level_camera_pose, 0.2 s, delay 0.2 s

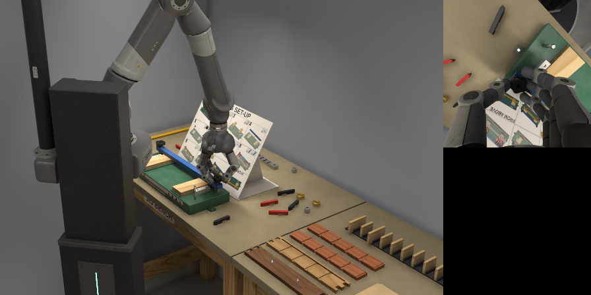R -7 951 1906, 0 100 0, -94 0 33, 29, tips 0 -25 175, 30 16 175, 0 28 178, -30 17 175. Base. Camera 1053, 0 40 91, 100 0 0
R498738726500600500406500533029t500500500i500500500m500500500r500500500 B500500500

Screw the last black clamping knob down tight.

R498738727500600500463500593015t500510497i500503501m500490498r500502501
